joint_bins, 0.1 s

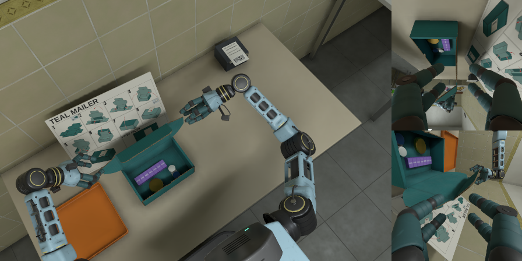R joints 51 48 -31 80 123 -77 -72, 560 -178 260, 14 94 -31, -12 33 94, 37, tips 18 -27 131, 19 27 131, -19 27 131, -19 -27 131. L joints 80 38 -57 57 110 -94 -158, 594 192 234, -1 -69 -73, 100 -1 0, 38, tips 18 27 131, 19 -27 131, -19 -27 131, -19 27 131. Torso joints 628. Base. Camera 111 98 1331, 33 -23 -92, -58 -81 -1

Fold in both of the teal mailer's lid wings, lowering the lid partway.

136 125 127 123 117 118 98 85 128 128 128 128 128 128 128 128 128 128 128 128 128 128 128 127 128 128 128 87 128 128 128 128 128 128 128 128 128 128 128 128 128 128 128 128
